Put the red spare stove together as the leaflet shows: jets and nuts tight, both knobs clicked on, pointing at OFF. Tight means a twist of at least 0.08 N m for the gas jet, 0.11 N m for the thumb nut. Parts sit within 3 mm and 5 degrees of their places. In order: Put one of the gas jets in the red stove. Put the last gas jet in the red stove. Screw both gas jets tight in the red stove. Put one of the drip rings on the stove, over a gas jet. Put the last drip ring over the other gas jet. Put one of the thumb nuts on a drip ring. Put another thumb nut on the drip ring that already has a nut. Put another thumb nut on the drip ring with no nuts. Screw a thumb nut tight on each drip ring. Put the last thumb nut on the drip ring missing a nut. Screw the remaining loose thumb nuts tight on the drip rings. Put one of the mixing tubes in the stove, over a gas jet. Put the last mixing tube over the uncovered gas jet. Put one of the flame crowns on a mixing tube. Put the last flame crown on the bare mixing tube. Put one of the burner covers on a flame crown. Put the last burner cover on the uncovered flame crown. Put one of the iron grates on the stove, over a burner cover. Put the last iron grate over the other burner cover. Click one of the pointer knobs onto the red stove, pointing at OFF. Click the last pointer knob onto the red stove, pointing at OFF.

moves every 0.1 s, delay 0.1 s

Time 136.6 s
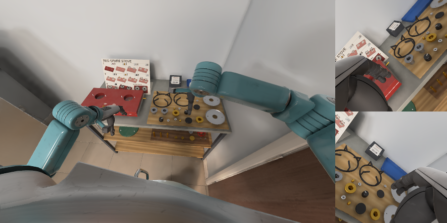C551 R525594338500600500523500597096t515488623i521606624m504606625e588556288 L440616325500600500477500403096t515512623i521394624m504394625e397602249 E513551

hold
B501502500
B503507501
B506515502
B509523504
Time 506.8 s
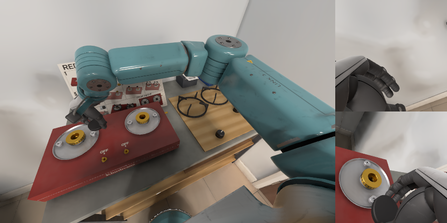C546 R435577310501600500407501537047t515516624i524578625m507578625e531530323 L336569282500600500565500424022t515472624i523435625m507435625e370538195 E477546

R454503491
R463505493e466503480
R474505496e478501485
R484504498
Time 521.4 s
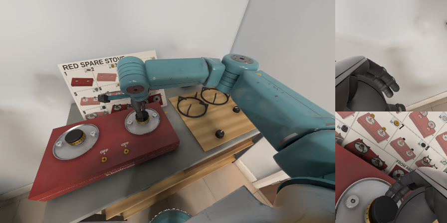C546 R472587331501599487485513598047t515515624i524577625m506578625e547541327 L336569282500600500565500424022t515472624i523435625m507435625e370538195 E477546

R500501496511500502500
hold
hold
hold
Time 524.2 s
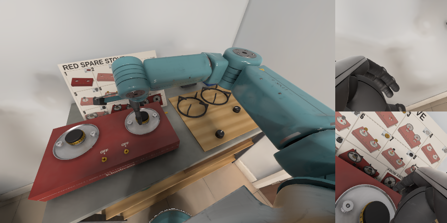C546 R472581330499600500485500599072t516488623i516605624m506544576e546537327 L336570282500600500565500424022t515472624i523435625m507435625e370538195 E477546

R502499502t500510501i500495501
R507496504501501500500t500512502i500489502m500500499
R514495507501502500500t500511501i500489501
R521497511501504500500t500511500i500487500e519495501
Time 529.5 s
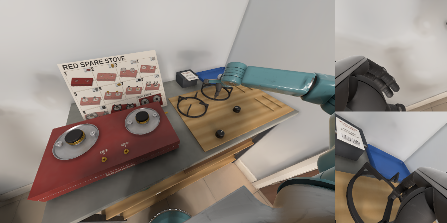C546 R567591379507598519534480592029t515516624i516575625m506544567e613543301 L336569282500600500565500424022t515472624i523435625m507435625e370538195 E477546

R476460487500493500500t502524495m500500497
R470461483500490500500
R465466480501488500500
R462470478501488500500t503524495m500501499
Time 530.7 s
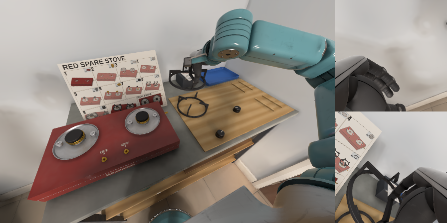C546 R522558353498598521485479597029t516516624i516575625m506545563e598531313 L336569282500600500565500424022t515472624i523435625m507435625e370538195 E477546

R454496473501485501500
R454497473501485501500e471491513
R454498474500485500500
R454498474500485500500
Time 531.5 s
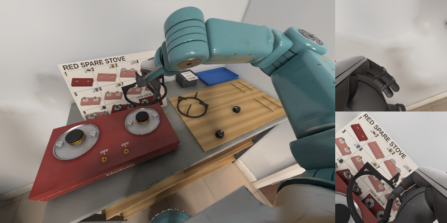C546 R483558331490598517446480582029t516516624i516575625m506545563e571527325 L336570282500600500565500424022t515472624i523435625m507435625e370538195 E477546

R454505474500485501500e463498503
R455506474500485501500
R455507474500485501500
R455509474501485501500
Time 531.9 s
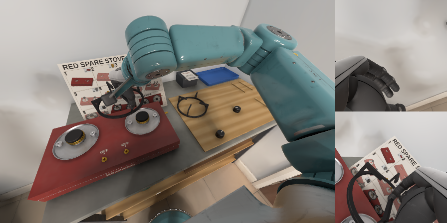C546 R463560320486598515430480568029t516516624i516575625m506545563e555526326 L336569282500600500565500424022t515472624i523435625m507435625e370538195 E477546

R455510474501485501500
R456511474500485501500e464506494
R460512477500487501500
R465512480501489501500
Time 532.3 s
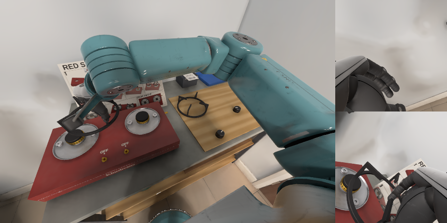C546 R444565309483598511416480551029t516516624i516575625m506545563e538529324 L336569282500600500565500424022t515472624i523435625m507435625e370538195 E477546

R471511484501491501500
R478509488500492501500
R485507492500495502500
R491505495500497502500
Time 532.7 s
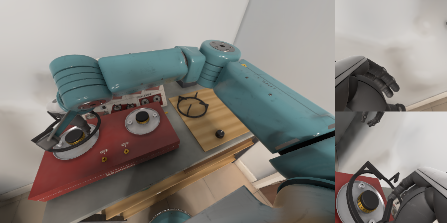C546 R431570301482598509410480539029t516516624i516575625m506545563e527532321 L336570282500600500565500424022t515472624i523435625m507435625e370538195 E477546

R495502497500498501500
R497500498
hold
R500499500501500502500
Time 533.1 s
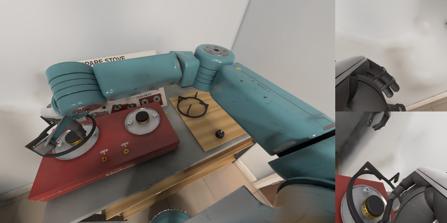C546 R428572300481598508409480536029t516516624i516575625m506545563e525534321 L336569282500600500565500424022t515472624i523435625m507435625e370538195 E477546

hold
R501499500500500501500
hold
R500500500
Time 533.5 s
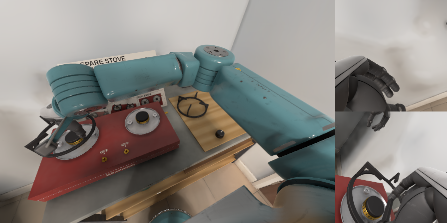C546 R428572300480598508409479536029t516516624i516575625m506545563e525534321 L336569282500600500565500424022t515472624i523435625m507435625e370538195 E477546

R500507500501501501500
R501515501502501501500e499505500
R501519501
R501519500501501501500
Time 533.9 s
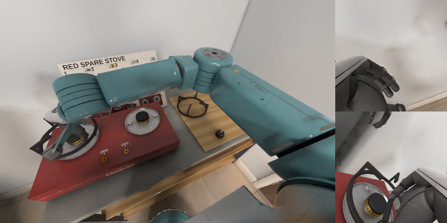C546 R428576300480598510409478536029t516516624i516575625m506545563e525536321 L336569282500600500565500424022t515472624i523435625m507435625e370538195 E477546

R500517499
R500514499
R500510500
R500507500
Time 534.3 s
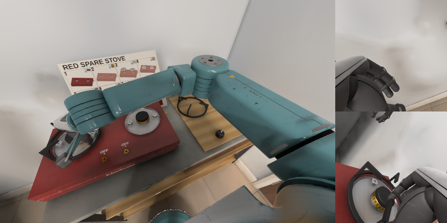C546 R428583300480597510410478537029t516516624i516575625m506545563e525540321 L336569282500600500565500424022t515472624i523435625m507435625e370538195 E477546

R500504500
R500503500
hold
hold
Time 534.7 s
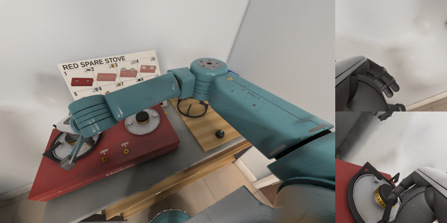C546 R428585300480597510410478537029t516516624i516575625m506545563e525542321 L336569282500600500565500424022t515472624i523435625m507435625e370538195 E477546

hold
R501499501t502521496i502479495
Rt502519497i501481496
R501500501t502518497i501483496
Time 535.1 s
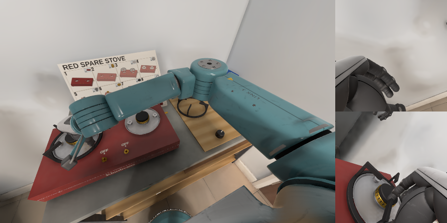C546 R428585300480597510410478537029t516516624i516575625m506545563e525542321 L336569282500600500565500424022t515472624i523435625m507435625e370538195 E477546

Rt501517498i501484497
Rt501516498
Ri502485497
Rt501515498
hold
Rt500515498i501486498
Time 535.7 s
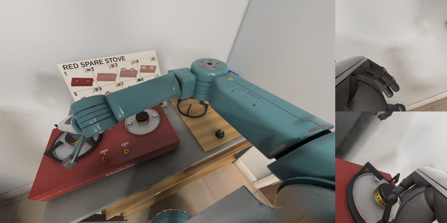C546 R429585300480597510410478537030t516515624i515576625m506545563e526542321 L336569282500600500565500424022t515472624i523435625m507435625e370538195 E477546

R500500500500500500500t500507499i500493499
R500500500500501500500t500501500i499500500
Rt500499500i500501500
R500500500500500500500t500498500i500501500
Rt500498500i500502500
Rt500497500i500502500
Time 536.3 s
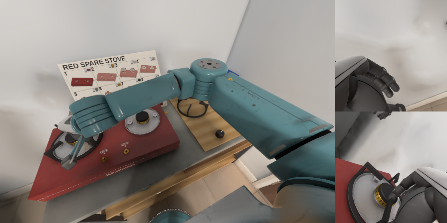C546 R429585300480598510410478538033t516514624i515578626m506545563e525542321 L336569282500600500565500424022t515472624i523435625m507435625e370538195 E477546

R500497500t500495500i501506500m500499504
R500492500t499497500i500506500m500498507
R502485501i500504500m500499508
R506480503m500500506e506485502
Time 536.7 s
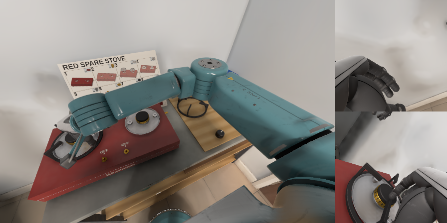C546 R428584300480598510410478538039t516509624i515583626m506543566e525541321 L336569282500600500565500424022t515472624i523435625m507435625e370538195 E477546

R516481508m500501504e517485506
R529487515m500501503e532492511
R541494521e544497513
R547497525m500500501e550499511
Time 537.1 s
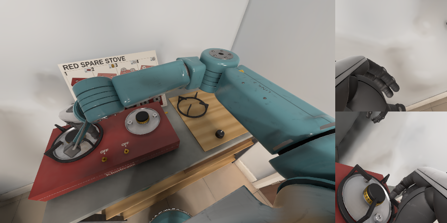C546 R435577304480598510410478538040t515509624i515584626m506544573e533537324 L336570282500600500565500424022t515472624i523435625m507435625e370538195 E477546

R549500526500501499500e555500508
R549502526e557502504
R549503526e559503500
R549504526499501500500e558503495
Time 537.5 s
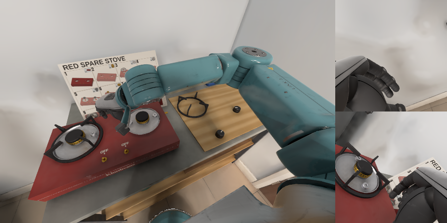C546 R455577315480597511410478538040t515509624i515584626m506544574e555537327 L336569282500600500565500424022t515472624i523435625m507435625e370538195 E477546

R549505526
R549505525
R550506525
R549506526499501499500
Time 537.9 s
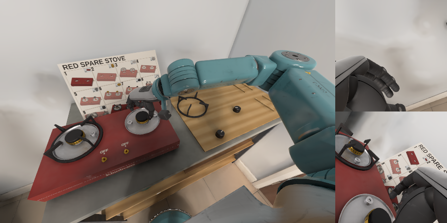C546 R476578325480597510411478539040t515509624i515584626m506544574e580539323 L336569282500600500565500424022t515472624i523435625m507435625e370538195 E477546

R549506526
R549506526e541500473
R549507526e537499472
R548507526500501500500
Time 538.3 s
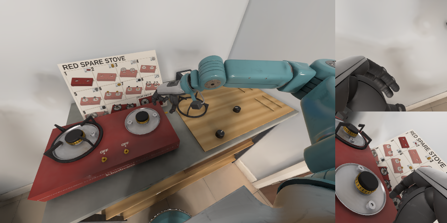C546 R497581336481598509411478540040t515509624i515584626m506544574e600540313 L336569282500600500565500424022t515472624i523435625m507435625e370538195 E477546

R549507526
R549508526
R549508526500501499500
R548509525
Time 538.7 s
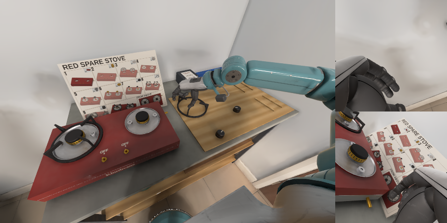C546 R517584347480598510411478541040t515509624i515584626m506544574e613541301 L336569282500600500565500424022t515472624i523435625m507435625e370538195 E477546

R548509525
R549510526
R544510523
R533509517499501499500
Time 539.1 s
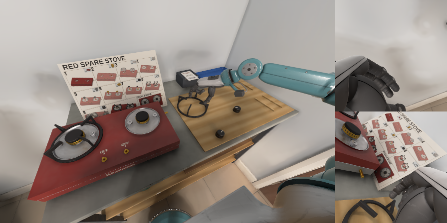C546 R538587357481598510412478542040t515509624i515584626m506544574e619542293 L336569282500600500565500424022t515472624i523435625m507435625e370538195 E477546

R521506511
R509502505500500500500
hold
hold
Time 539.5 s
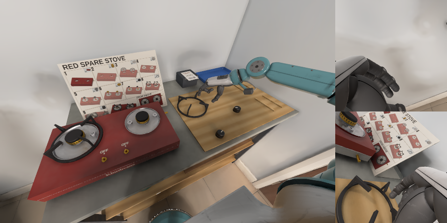C546 R548590362481598509412479542040t515509624i515584626m506544574e620543292 L336569282500600500565500424022t515472624i523435625m507435625e370538195 E477546

hold
R500511500
R500522500
R500527500
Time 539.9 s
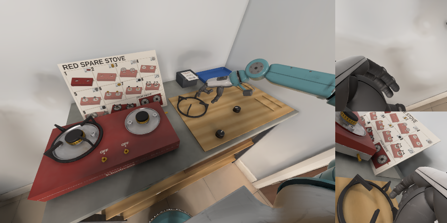C546 R548593362481598509412479542040t515509624i515584626m506544574e620543292 L336569282500600500565500424022t515472624i523435625m507435625e370538195 E477546

R500524501
R500517500
R500510500
R500504500
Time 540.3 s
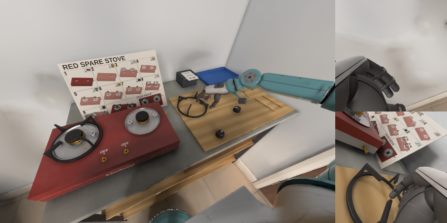C546 R548601363481598509412479542040t515509624i515584626m506544574e619544293 L336569282500600500565500424022t515472624i523435625m507435625e370538195 E477546

hold
R500500500
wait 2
Rt500504500i500496500
hold
Rt500504500i500496500
Rt500504500i500495500
Ri500495500
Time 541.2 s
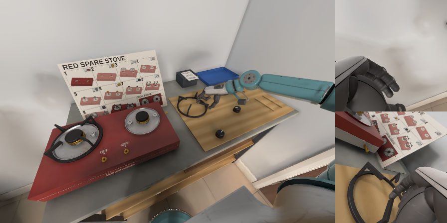C546 R548602363481598509412479542033t515514624i515579626m506544574e619545293 L336569282500600500565500424022t515472624i523435625m507435625e370538195 E477546

Rt500504500i500495500
hold
Rt501512499i501487498m500500498
Rt501521496i502479495m500500497
Rt502523495i503476494m500500497
R500498500t502525495i503475494m500500497
R500493500m500500497
R500486500m500500497
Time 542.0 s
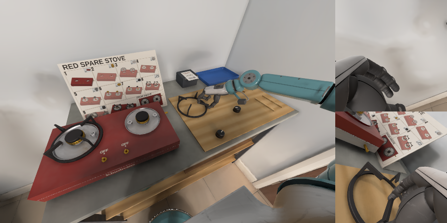C546 R548602363481598509412479542029t515516624i515576625m506544570e619545293 L336569282500600500565500424022t515472624i523435625m507435625e370538195 E477546

R499479499m500500497
R498471499
R498464499m500500497
R497459498
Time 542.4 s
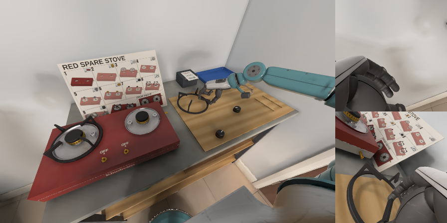C546 R547592362481598509412479542029t515516625i515576625m506544567e619543292 L336569282500600500565500424022t515472624i523435625m507435625e370538195 E477546

R495454496m500500497
R492450495
R490448494
R487447492m500501499e495490508
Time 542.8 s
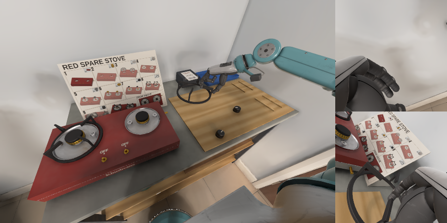C546 R545573361482598509412480542029t515516625i515575625m506544564e619541292 L336569282500600500565500424022t515472624i523435625m507435625e370538195 E477546

R484448490e494488510
R481449488500499501500e492487513
R478452486e489487514
R474455484500499501500e487487516
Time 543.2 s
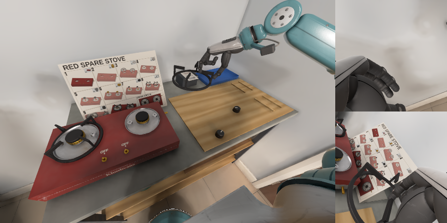C546 R538552357481598509412480542029t515516625i515575625m506545563e616537296 L336570282500600500565500424022t515472624i523435625m507435625e370538195 E477546

R470458481501499501500e484484514
R465464478501499501500
R461471475
R458481473500498501500
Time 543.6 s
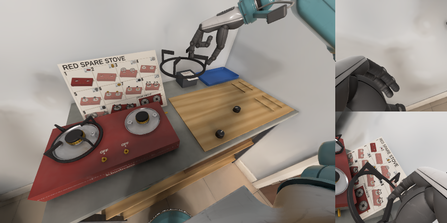C546 R525536348481598509411479541029t515516625i515575625m506545563e610530303 L336569282500600500565500424022t515472624i523435625m507435625e370538195 E477546

R456491472
R456504472500498501500
R458516473e483492511
R462527476500499501500
